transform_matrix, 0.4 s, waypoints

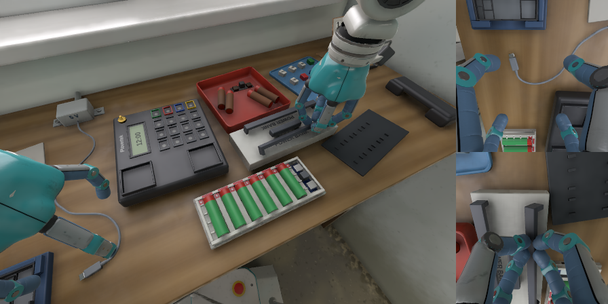R 397 -205 45, 1 0 -100, -91 42 -1, 8, tips 0 -11 121, 10 0 120, 0 11 120, -12 0 122. L 233 165 74, 0 1 -100, 46 89 1, 91, tips 0 52 123, 52 0 123, 0 -52 123, -52 0 123. Base. Head -7 53. Camera 149 -9 311, 59 -7 -80, -12 -99 0
right matrix: -0.417 -0.909 0.008 0.397 -0.909 0.417 0.004 -0.205 -0.007 -0.006 -1.000 0.045; gripper: 0.008; thumb: 0.000 -0.011 0.121; index: 0.010 0.000 0.120; middle: 0.000 0.011 0.120; ring: -0.012 0.000 0.122
left matrix: -0.889 0.457 0.003 0.233 0.457 0.889 0.014 0.165 0.003 0.014 -1.000 0.074; gripper: 0.091; thumb: 0.000 0.052 0.123; index: 0.052 0.000 0.123; middle: 0.000 -0.052 0.123; ring: -0.052 0.000 0.123
base: 0.000 0.000 0.000
head: -0.119 0.931

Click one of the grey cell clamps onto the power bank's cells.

right matrix: -0.417 -0.909 0.024 0.397 -0.909 0.417 0.012 -0.206 -0.021 -0.017 -1.000 0.045; gripper: 0.000; thumb: 0.000 0.009 0.106; index: -0.020 0.000 0.096; middle: 0.000 -0.020 0.095; ring: 0.021 0.000 0.093
left matrix: -0.889 0.457 0.004 0.233 0.457 0.889 0.014 0.165 0.003 0.014 -1.000 0.074; thumb: 0.000 0.053 0.123; middle: 0.000 -0.053 0.123
